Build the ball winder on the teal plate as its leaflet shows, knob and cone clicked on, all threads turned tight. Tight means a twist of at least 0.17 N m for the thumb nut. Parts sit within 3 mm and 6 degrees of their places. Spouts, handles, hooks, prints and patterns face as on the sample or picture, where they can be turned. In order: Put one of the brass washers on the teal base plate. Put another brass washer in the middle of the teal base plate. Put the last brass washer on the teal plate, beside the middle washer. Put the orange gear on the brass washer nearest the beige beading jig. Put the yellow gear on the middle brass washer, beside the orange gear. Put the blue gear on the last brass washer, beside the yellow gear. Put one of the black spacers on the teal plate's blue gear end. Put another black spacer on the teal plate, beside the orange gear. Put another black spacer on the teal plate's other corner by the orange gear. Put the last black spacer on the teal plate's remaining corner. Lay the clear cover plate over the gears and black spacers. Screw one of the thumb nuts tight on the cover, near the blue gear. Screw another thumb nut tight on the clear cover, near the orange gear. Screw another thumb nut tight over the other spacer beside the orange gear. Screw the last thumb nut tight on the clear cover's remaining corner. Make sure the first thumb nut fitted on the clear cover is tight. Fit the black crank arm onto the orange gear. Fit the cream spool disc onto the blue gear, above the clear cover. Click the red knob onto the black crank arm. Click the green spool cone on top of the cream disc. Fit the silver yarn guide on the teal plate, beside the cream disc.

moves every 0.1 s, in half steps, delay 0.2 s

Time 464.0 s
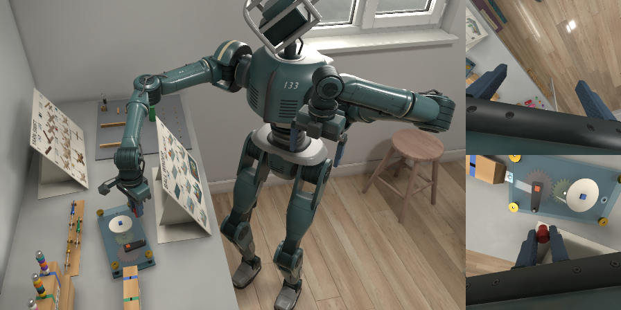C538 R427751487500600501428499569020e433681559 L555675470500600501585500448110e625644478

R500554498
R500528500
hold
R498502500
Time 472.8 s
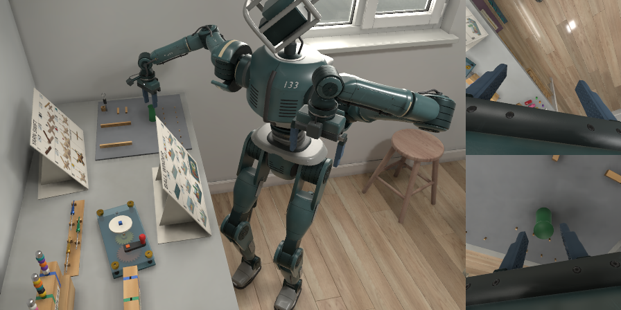C538 R410768677501600501428500569052e478685678 L554675471500600501585500448110e626644478

R500536500
R500528500
R500514500
R500504500
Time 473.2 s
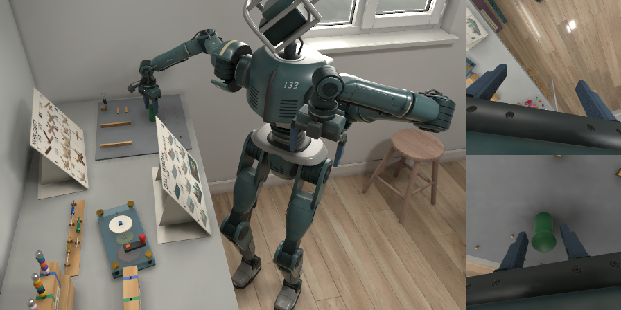C538 R410776677501600501428500569052e476689677 L555676471500600501585500448110e625644478

hold
R500500500500500500460
R500500500500500500460
R500500500500500500460
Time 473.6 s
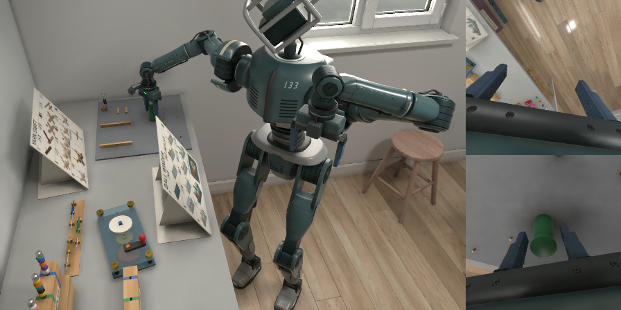C538 R410778678501600501428500569052e476690677 L555675471500600501585500448110e625644478

R500500500500500500460
hold
hold
hold
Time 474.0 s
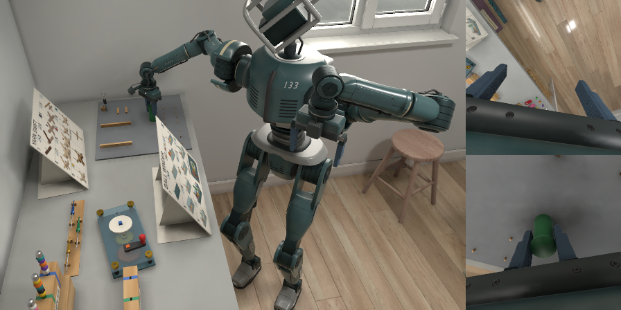C538 R410778678501600501428500569032e476690677 L555675471500600501585500448110e625644478

hold
R499472492
R499446480
R497434452e505470505
R495440424e494480501
R490456404e481482497
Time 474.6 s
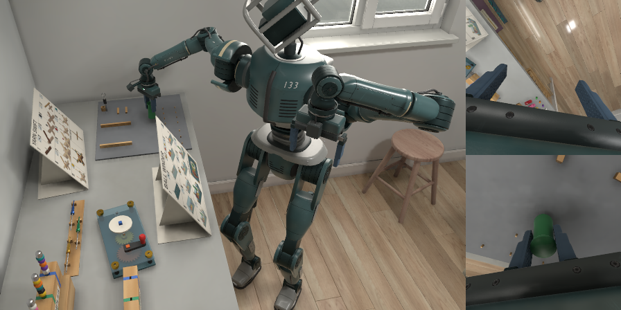C538 R409771675500600501428499569032e477687678 L554675471500600501585500448110e625644478

R491472396e471490492
R492484390e464496489
R490490388e451498483
R490494390e444502478
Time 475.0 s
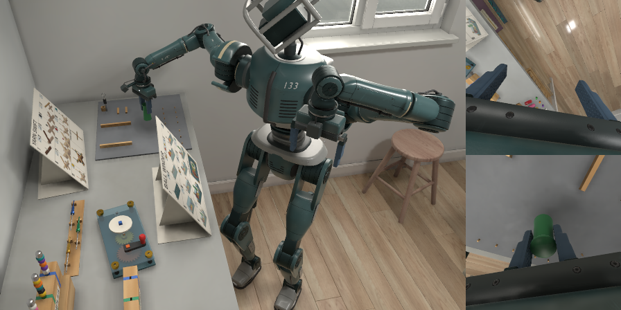C538 R407763655501600501428500569032e474683677 L554675471500600501585500448110e625644478

R492494390e442502474
R492494390e437500469
R494496390e434502463
R494494388e431502455
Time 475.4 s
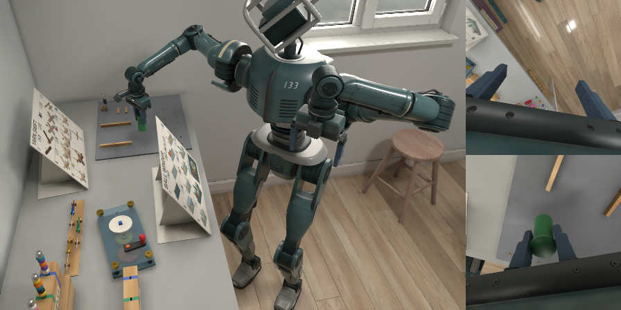C538 R405761631501600501428500569032e463683673 L554675471500600501585500448110e625644478

R496494389e430500449
R498494389e429494443
R500496389e430490437
R500494389e431488429
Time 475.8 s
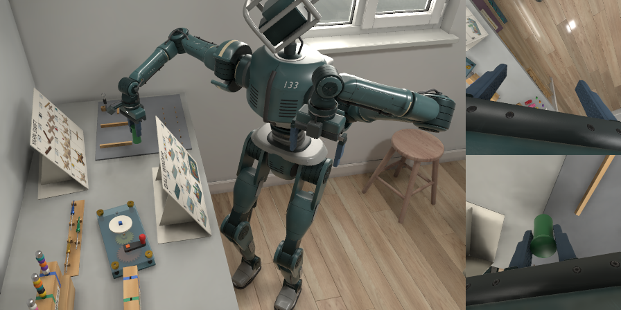C538 R404761608501600501428500569032e449683664 L554675471500600501585500448110e625644478

R501494391e434490423
R502494389e440488418
R504496388e445488411
R504494388e450486408
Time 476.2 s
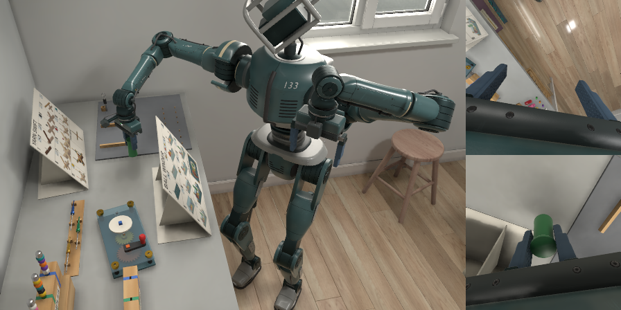C538 R403760585501600502428500570032e434680650 L554676471500600501585500448110e625644478

R505494390e458488405
R505494390e465488398
R505496390e471490397
R505494390e479492394
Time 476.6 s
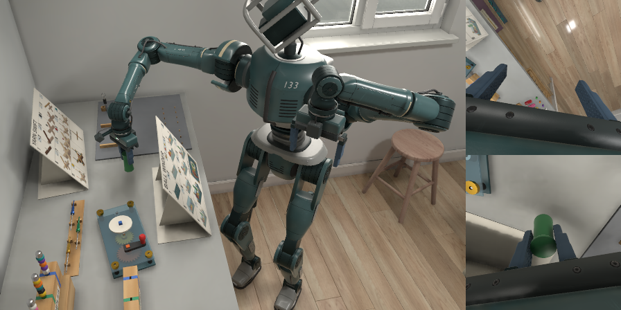C538 R404759561501600501428499570032e424678630 L554675471500600501585500448110e625644478

R504494388e487496395
R504494388e495498394
R505496390e503498391
R505498390e509506394
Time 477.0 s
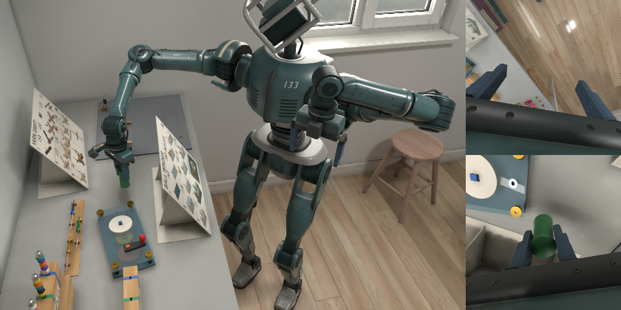C538 R404758538501600501428499570032e419676608 L555676471500600501585500448110e626644478

R505502390e519512392
R506512398
R503522409
R501530439
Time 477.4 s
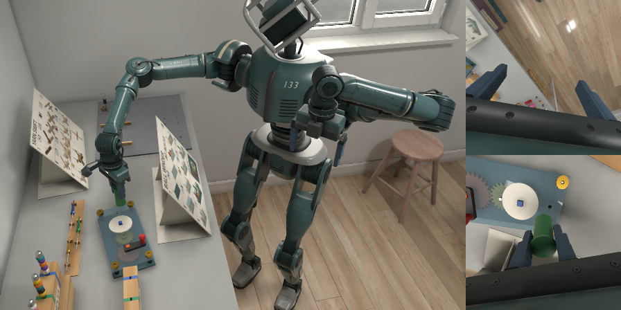C538 R405758515501600501428500570032e421677585 L554675471500600500585500448110e625644478

R499534468
R499522490
R500508498
hold
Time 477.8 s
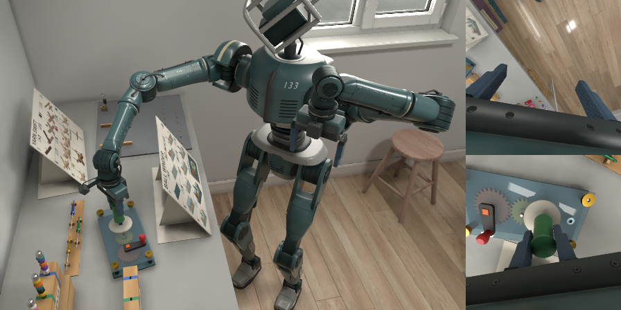C538 R405764504500600501428499570032e427682570 L555675471500600501585500448110e625644478

hold
R500502500
R502508500
R502510500
R502512502
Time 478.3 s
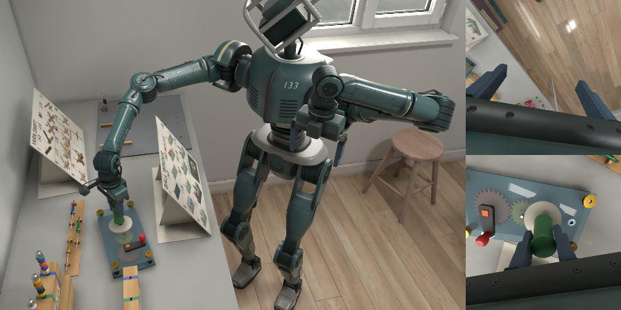C538 R405765504500600501428499569032e427683570 L554675471500600501585500448110e625644478

R500510500
R500512500
R500510500
R500510500
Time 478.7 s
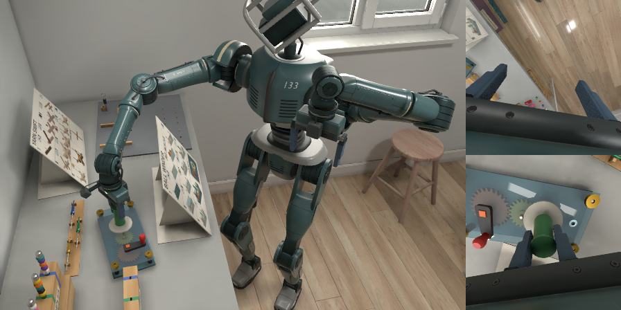C538 R406767504500600501428499569032e427684569 L554675471500600501585500448110e625644478

R500508500
hold
hold
hold
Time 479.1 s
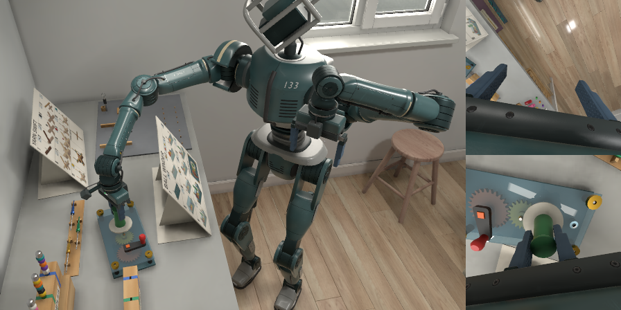C538 R406768504500600501428499569032e427685569 L555675471500600501585500448110e625644478

R500508500
R500512500
R500516500
R500520500
R500522502
R500526502
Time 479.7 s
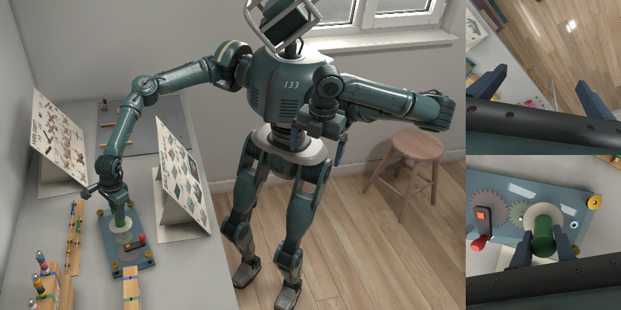C538 R406768504500600501428499569032e428686569 L555675471500600500585500448110e625644478

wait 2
R500530502
R500532502
R500536502
R500538502
hold
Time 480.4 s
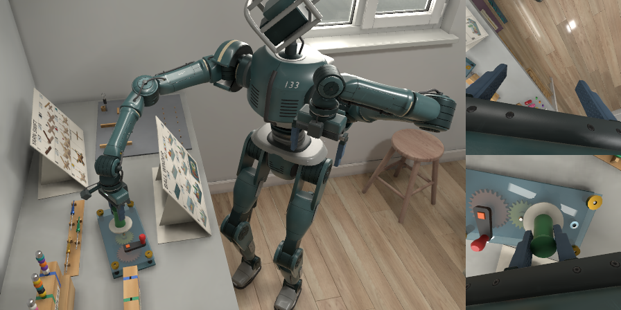C538 R406768504500600501428499570032e428686568 L555675471500600500585500448110e625644478

hold
R498520502
R498506502500500500510
R498504502500500500509
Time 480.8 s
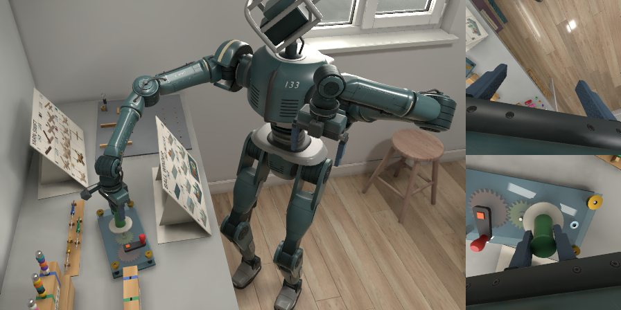C538 R406769504500600501428499570032e428686568 L555675471500600500585500448110e625644478

R500500500
hold
R500494500
R500480500
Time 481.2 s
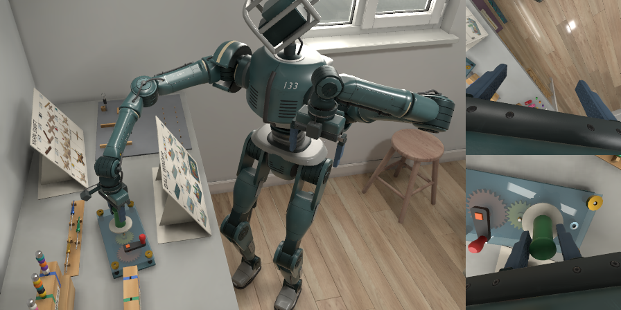C538 R406769504500600501428499570041e427686569 L554675470500600501585500448110e625644478

R500462500
R500446500
R500440500
R500446498
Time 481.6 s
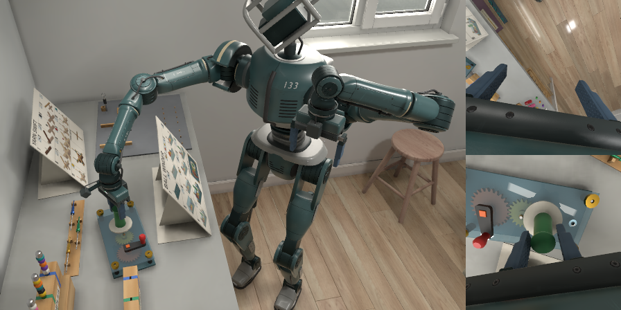C538 R406765504500600501428499570041e427684570 L554675471500600501585500448110e625644478

R500458500
R500478500
R500492500
hold
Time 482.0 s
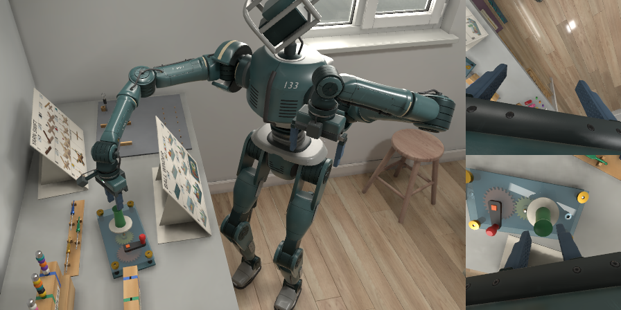C538 R406754504500600501428499570041e426678572 L555675471500600501585500448110e625644478

hold
B499499500
B495495500
B489488500
B483481500
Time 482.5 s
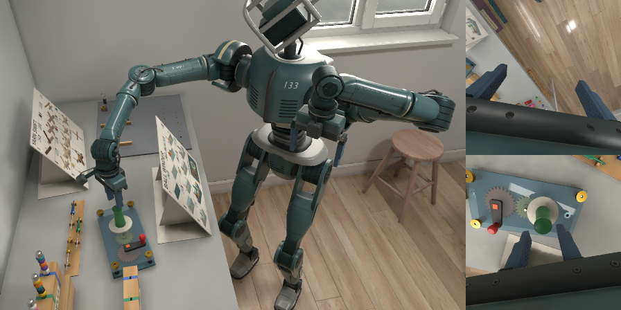C538 R406753504500600501428499570041e426678572 L555675471500600501585500448110e625644478

B478476499
B474472499
B471468500
B469465500
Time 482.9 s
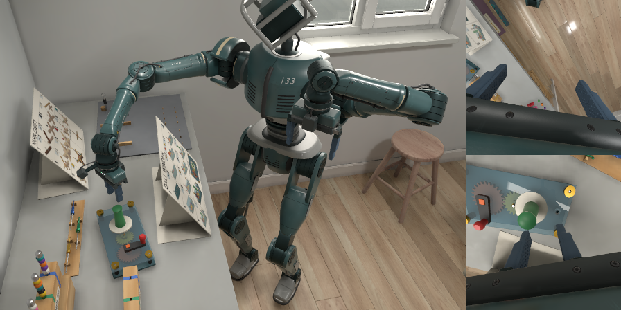C538 R403753513500600501428499570041e423678581 L552675480500600501585500448110e623644487

B467463500
B467463499
B467464499
B469467499
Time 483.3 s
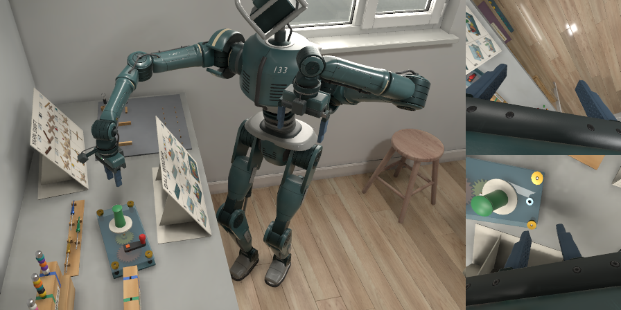C538 R399753532500600501428499570041e419678600 L548675498500600501585500447110e619644505

B472470500
B476474500
B481478500
B486484500
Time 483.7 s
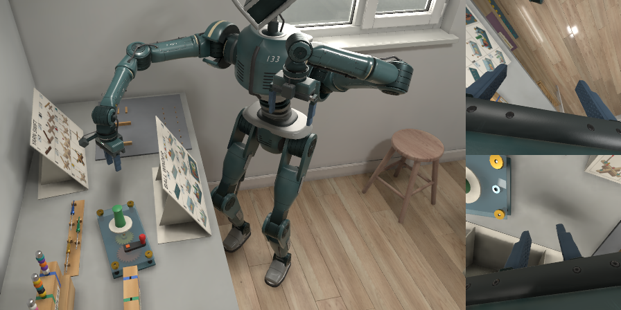C538 R394753551500600501428499570041e414678619 L543675517500600500585500447110e614644524

B492490500
hold
hold
hold
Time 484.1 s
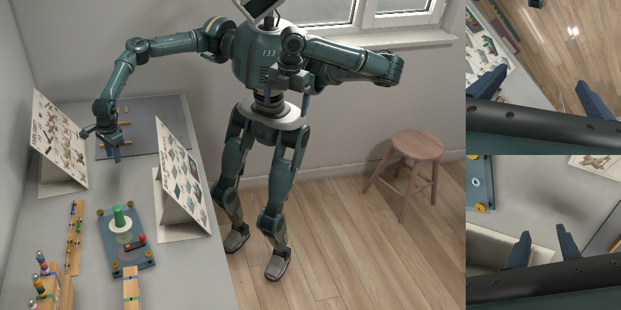C538 R392753560500600501428499570041e412678628 L540675527500600500585500447110e611644533

hold
hold
R490500530500504500492
R480500559500508500500
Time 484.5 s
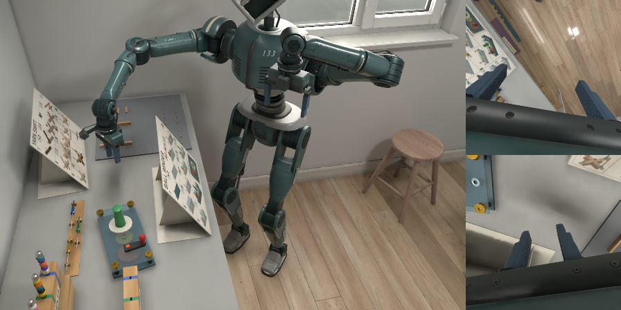C538 R392753560500600501428499570041e412678628 L541675526500600501585500447110e611644533

R470500587500512500500
R468502600500516500500
R465502608500516500500
R465502608500516498500
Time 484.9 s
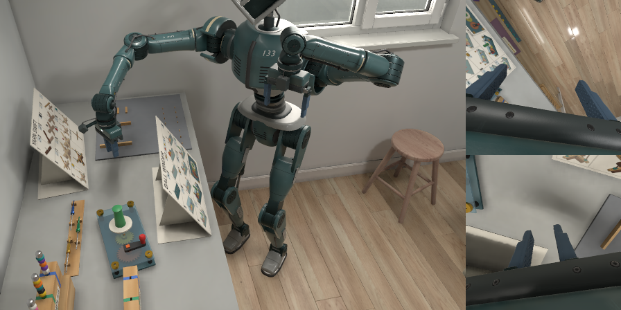C538 R388753570500600501432499573033e408677639 L540675526500600501585500447110e611644533

R463500608500516498500
R463500608500516500500
R465502608502516500500
R465502608502516500500
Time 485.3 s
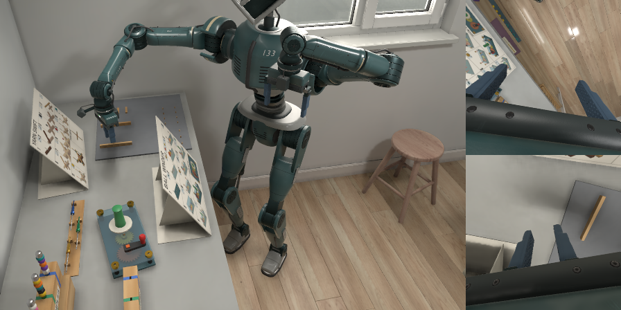C538 R381753593500600500441500581033e405676660 L540675526500600501585500447110e611644533

R465502606500516500500
R463500606500516500500
R463500608500516500500
R463500608502516500500
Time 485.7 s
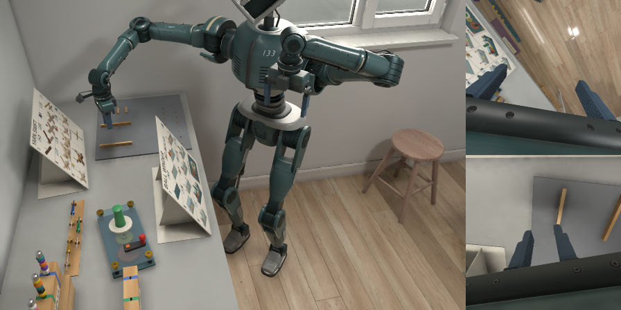C538 R374754616500600501451500587033e408677679 L540675526500600501585500447110e611644533

R465502608502516500500
R465502608500516500500
R465502608500514500500
R463502606500516500500
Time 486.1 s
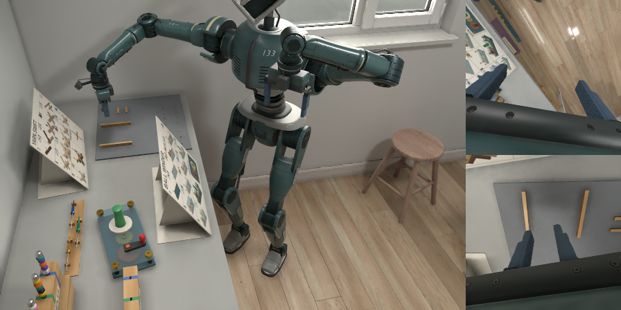C538 R367753639501600501461499592033e413678693 L540675526500600501585500447110e611644533

R463500606500516500500
R465502608500516500500
R465502608502516500500
R465504606500516500500e512508514
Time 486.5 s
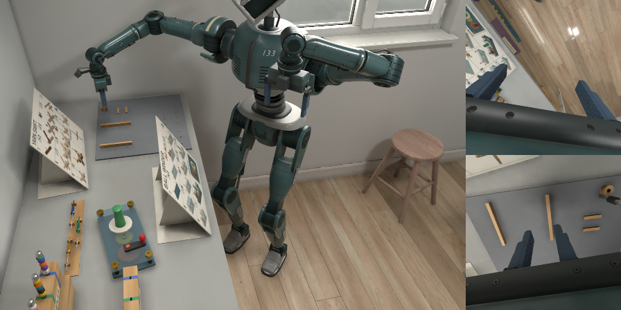C538 R360754661501600500472500596033e419679703 L540675526500600501585500447110e611644533

R466506602500514500500e507508507
R469512593500514500500e500504500
R476518568502510502500e497500490
R486524542502506502500
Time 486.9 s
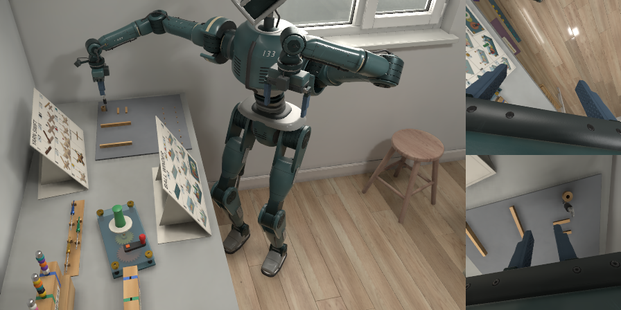C538 R353754684501600500483500599033e421680706 L540676526500600501585500447110e611645533

R492516517
hold
hold
hold
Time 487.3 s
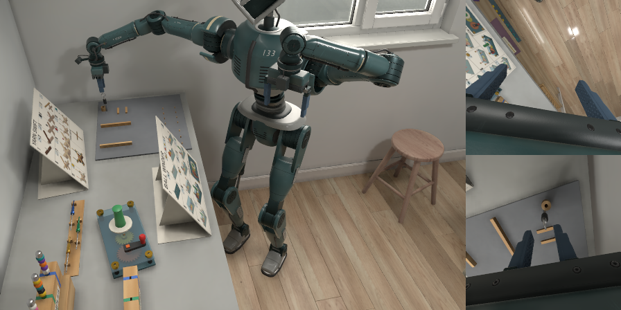C538 R350758695500600501488499599033e420680705 L540675526500600501585500447110e611644533

hold
R500514500
R500526502
R500540502500500498500
R500548502
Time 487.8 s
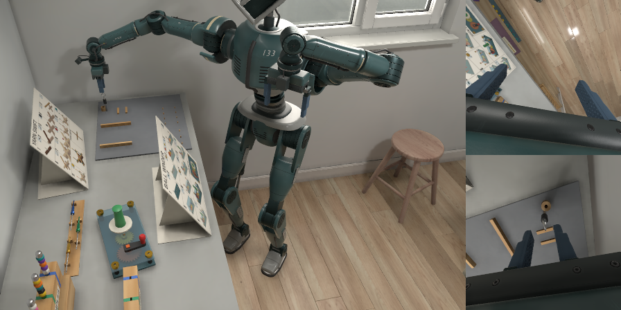C538 R350759695500600501488499599033e420680705 L541675526500600501585500447110e611644533

R500552500
R500550500
R500544500
R500538500
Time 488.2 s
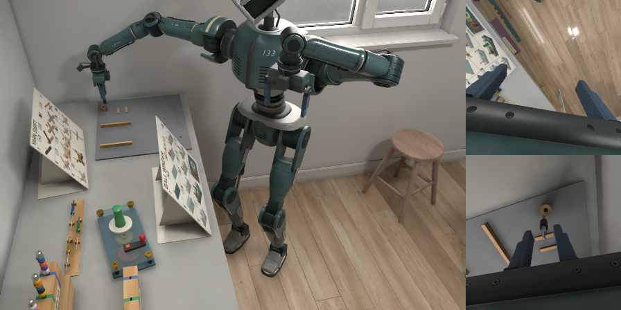C538 R350768695501600501488499599033e417681700 L540675526500600501585500447110e611644533

R500522500
R500508500
hold
R500500500500500500467
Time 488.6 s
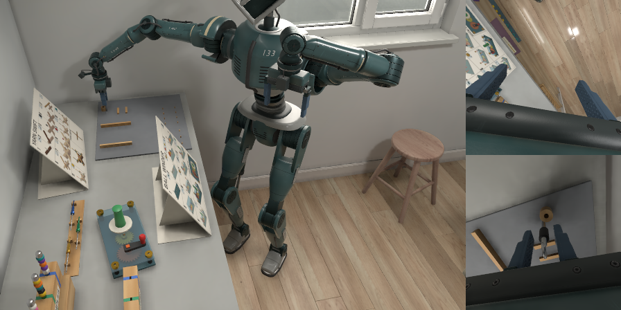C538 R350775695500600501488499599033e414682695 L540675526500600501585500447110e611644533

hold
hold
hold
hold
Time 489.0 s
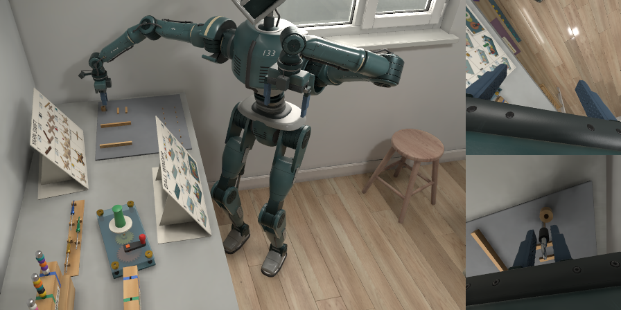C538 R350776695500600501488499599020e414682694 L540675526500600501585500447110e611644533

hold
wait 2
R500478500
R500454500
R500444500
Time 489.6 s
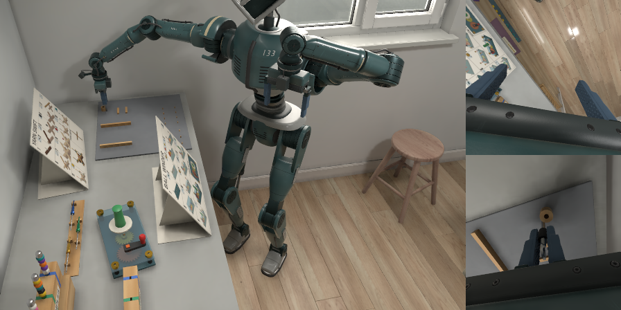C538 R350776695500600501488499599013e414682694 L540675526500600501585500447110e611644533

R500452500
R500472500
hold
hold
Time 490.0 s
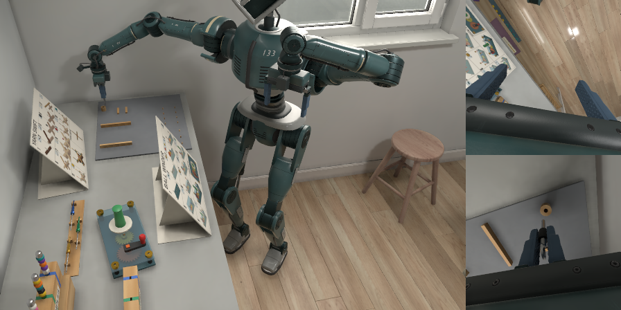C538 R350766695500600501488499599013e417680701 L541675526500600501585500447110e611644533

hold
B502502500
B506507500
B513514500
B519520500
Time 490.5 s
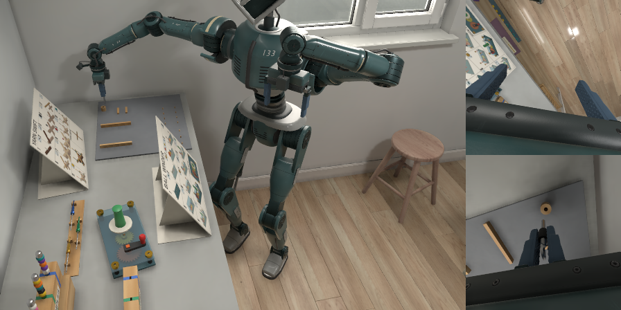C538 R350765695501600501488499599013e418680701 L540675526500600501585500447110e611644533

B525526500
B529531500
B531534500
B532535500
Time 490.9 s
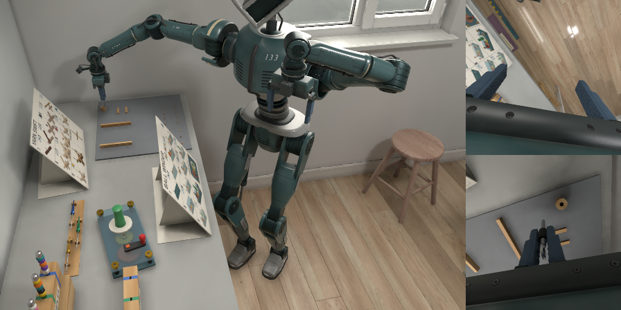C538 R352765685501600501488499599013e420680691 L543675516500600500585500447110e614644523

B532535500
B531533500
B527529500
B523524500
